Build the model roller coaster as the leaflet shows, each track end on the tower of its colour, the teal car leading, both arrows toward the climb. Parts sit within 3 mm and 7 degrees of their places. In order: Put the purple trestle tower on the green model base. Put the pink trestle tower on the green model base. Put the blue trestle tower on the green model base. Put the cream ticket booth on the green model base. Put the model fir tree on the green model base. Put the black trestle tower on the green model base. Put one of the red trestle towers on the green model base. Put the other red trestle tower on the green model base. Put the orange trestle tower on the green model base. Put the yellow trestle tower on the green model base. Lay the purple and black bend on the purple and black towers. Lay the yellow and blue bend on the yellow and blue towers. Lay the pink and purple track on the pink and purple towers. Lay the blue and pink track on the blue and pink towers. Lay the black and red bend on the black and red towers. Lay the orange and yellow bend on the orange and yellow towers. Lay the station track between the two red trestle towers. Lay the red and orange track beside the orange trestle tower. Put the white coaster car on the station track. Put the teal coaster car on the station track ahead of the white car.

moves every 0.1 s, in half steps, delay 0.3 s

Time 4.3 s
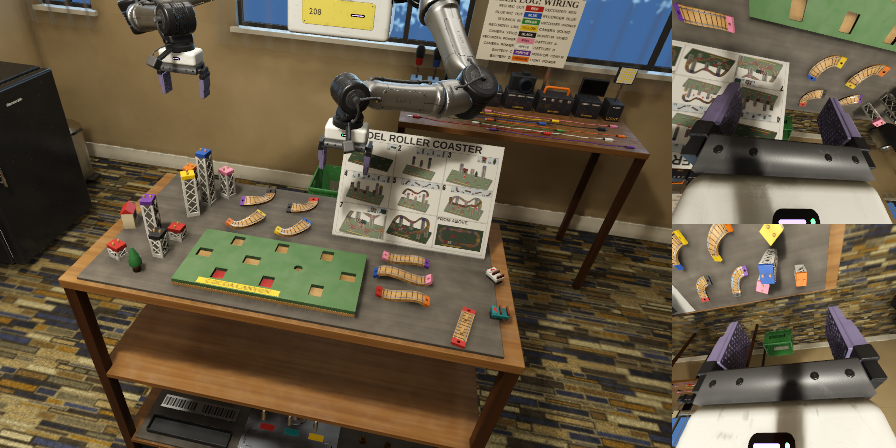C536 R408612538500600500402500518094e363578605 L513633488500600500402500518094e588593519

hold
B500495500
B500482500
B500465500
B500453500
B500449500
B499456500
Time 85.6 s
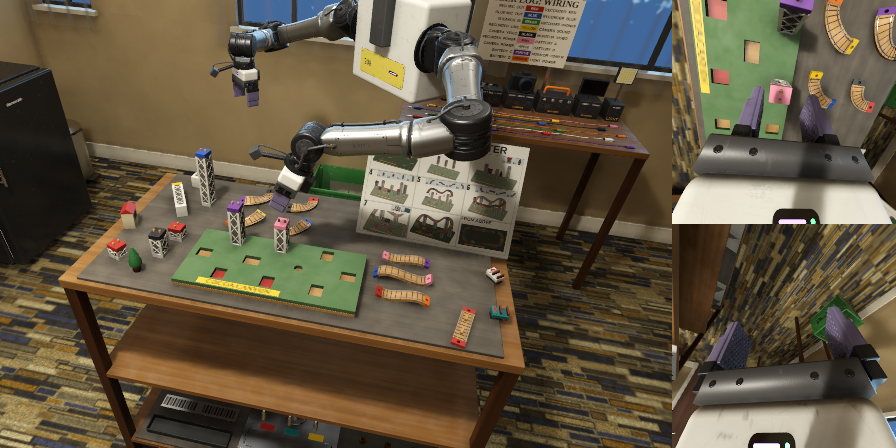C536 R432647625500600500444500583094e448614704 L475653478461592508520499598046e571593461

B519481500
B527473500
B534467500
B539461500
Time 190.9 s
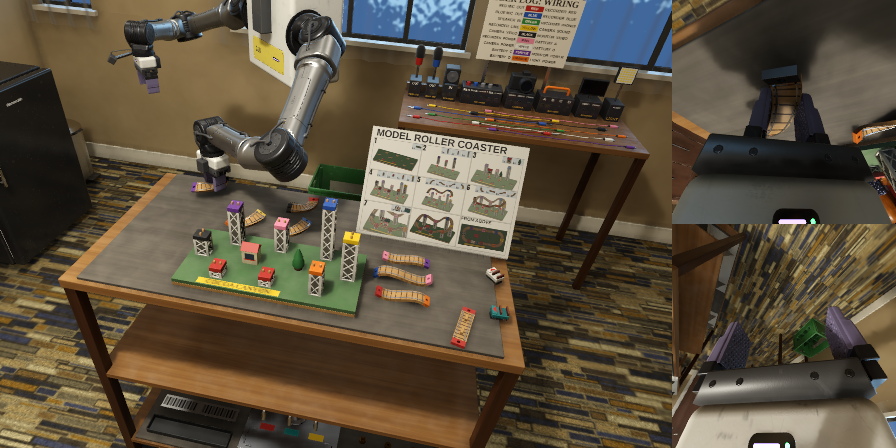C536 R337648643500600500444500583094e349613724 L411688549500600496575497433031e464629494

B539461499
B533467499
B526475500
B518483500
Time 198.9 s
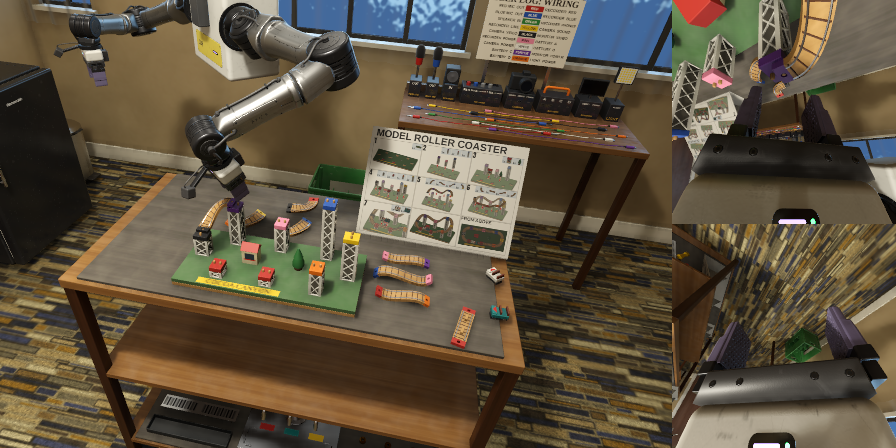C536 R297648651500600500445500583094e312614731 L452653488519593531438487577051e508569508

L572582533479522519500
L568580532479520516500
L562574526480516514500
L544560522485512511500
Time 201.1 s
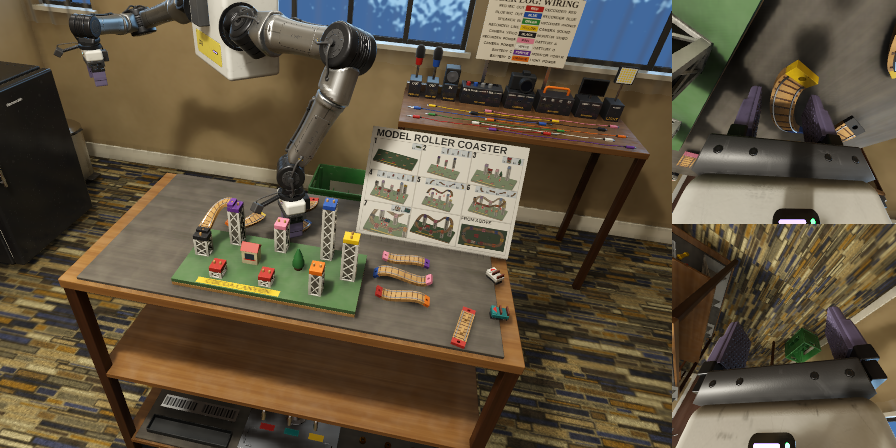C536 R296647651500600500445500583094e312613731 L481693502503600500464501593044e510572510

L500500500500500500460
hold
hold
hold
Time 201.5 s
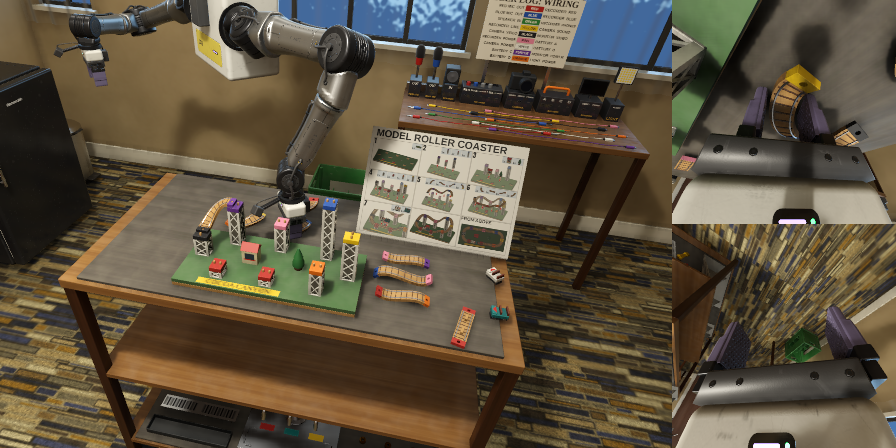C536 R296647651500600500445500583094e312613731 L481694501502600500464501593033e510572510

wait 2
L501490498500498500500
L504476495502494501500e515480516
L512452489504486501500e523460528
L518428482507478501500
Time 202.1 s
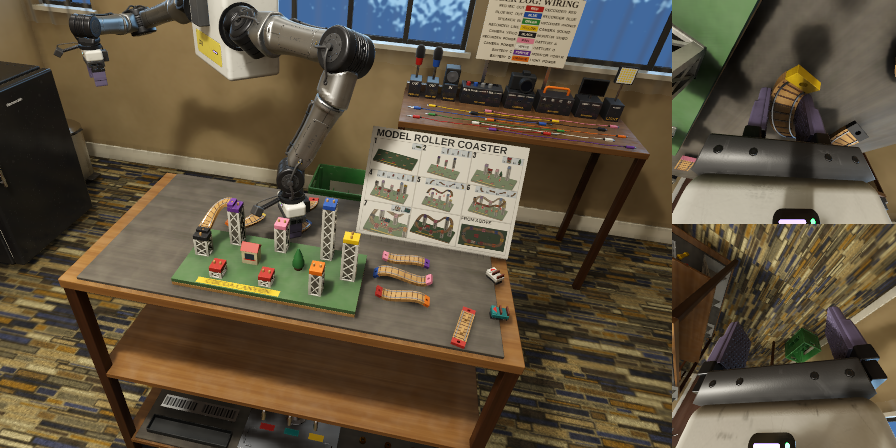C536 R296648651500600500445500583094e312613731 L481694501502600500464501593032e510571510

L528408474510468501500
L533396468513462500500e528430556
L536390465513458500500e530438563
L533388465514458499500e528448563
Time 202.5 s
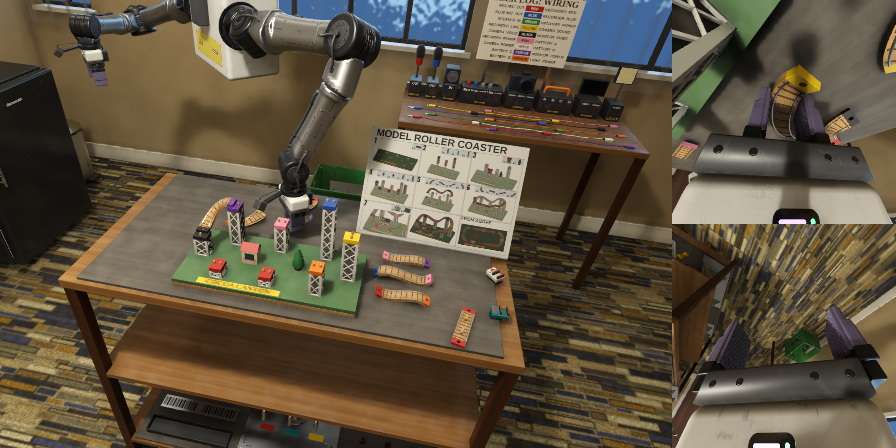C536 R296648652500600500445500583094e312613731 L484682499502600503453498588032e515561517

L534388463513458498500
L536392465515456497500
L541402461517452496500
L545420454519446493500
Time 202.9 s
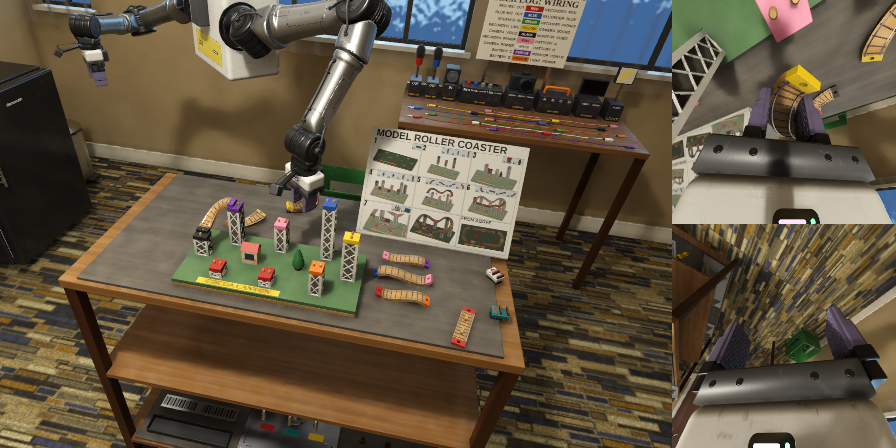C536 R297648652500600500445500583094e312614731 L491659492500599513429491570032e520549530

L552448445522436487500
L561474439526428482500
L566498433529424478500
L567512434531424476500
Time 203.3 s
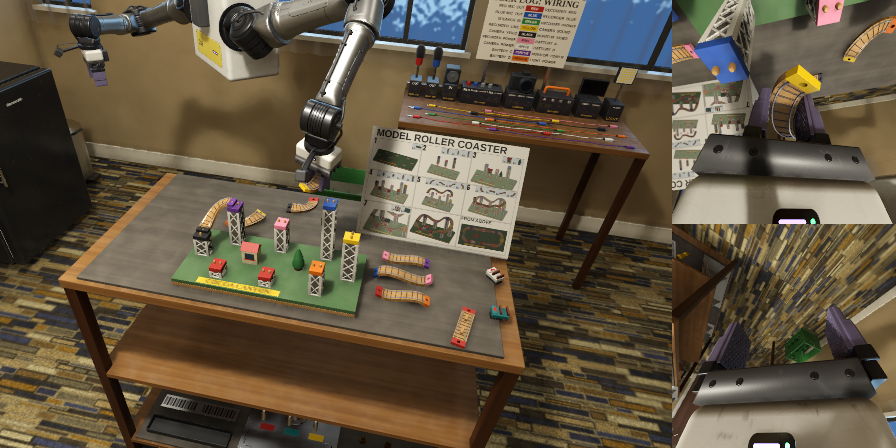C536 R296647652500600500445500583094e312614731 L499640483497597524409487539032e520545532

L558530442526434475500
L546544455521450479500
L529552472513468485500
L516548485506484490500
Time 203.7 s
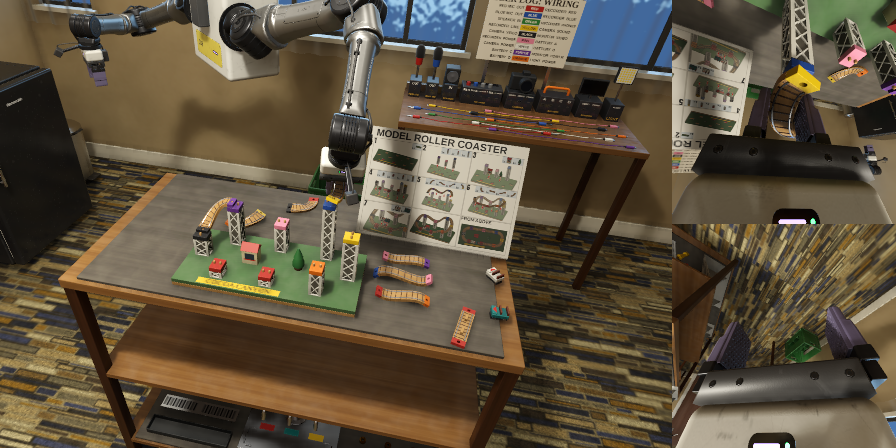C536 R296648651500600500445500583094e312614731 L512640470493591541401499485032e513555518

L508534494502494494500
L501518498
L502508501
hold
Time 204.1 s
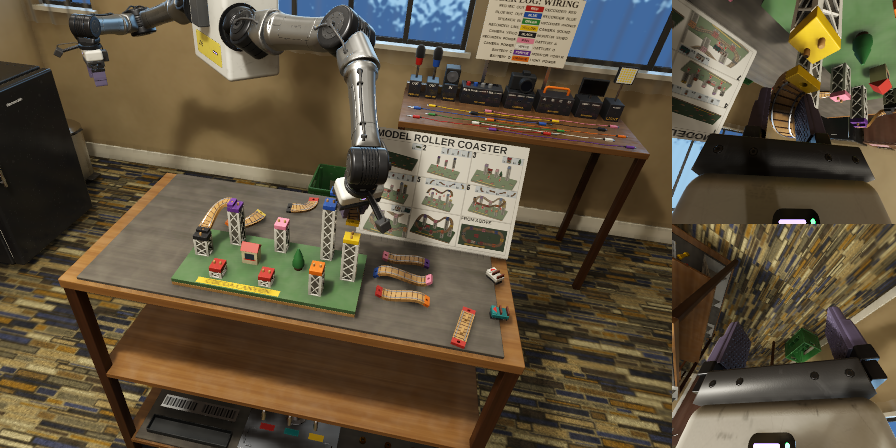C536 R296647652500600500445500583094e312614731 L518649465492587548407510466032e509566510

hold
hold
hold
L500500500499498502500
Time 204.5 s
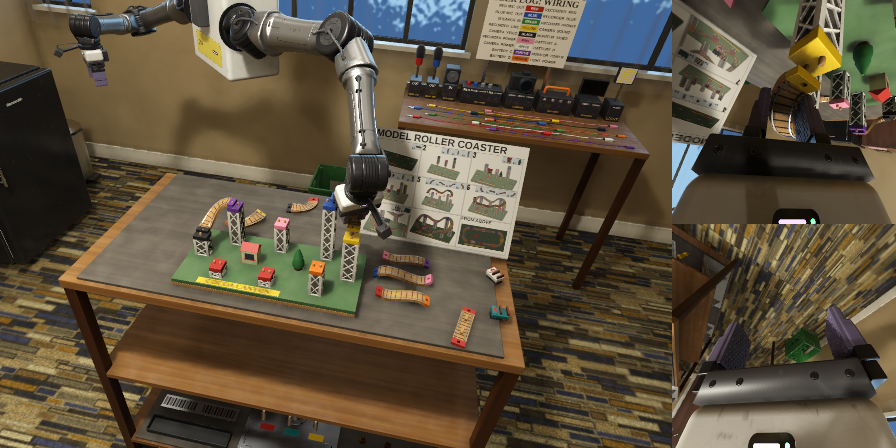C536 R296647651500600500445500583094e312614731 L518651465492588548407510466032e509566510

L499502502500498503500
L499506502
L500510500
L500510500
L500510500
hold
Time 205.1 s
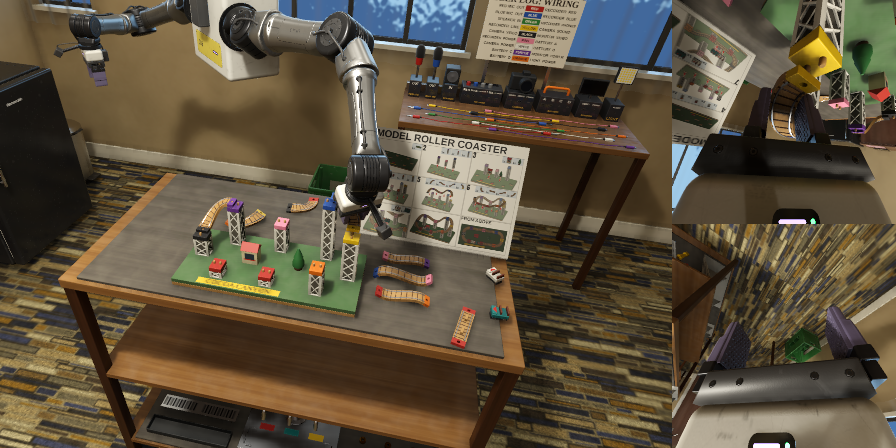C536 R296648651500600500445500583094e312614731 L518652465491587548407509465032e509567510

hold
hold
hold
hold
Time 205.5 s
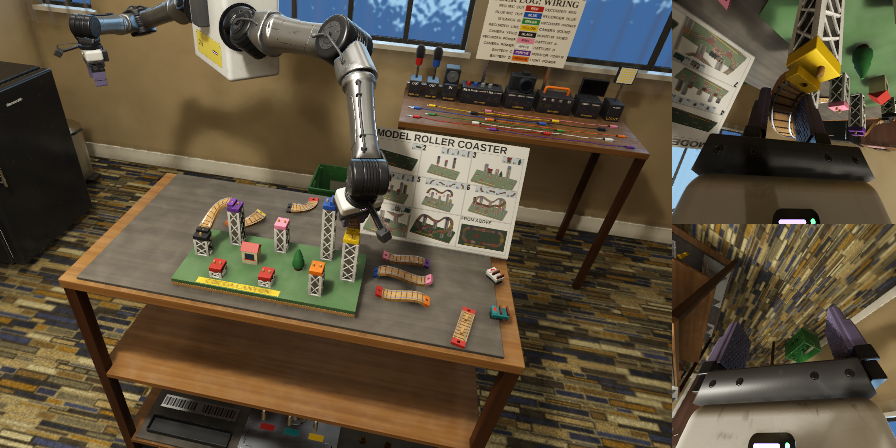C536 R296647651500600500445500583094e312614731 L518653465491587548407509465032e508568509

L500502500
L500504500
L500506500
L500504500500500500511
hold
L499504502
hold
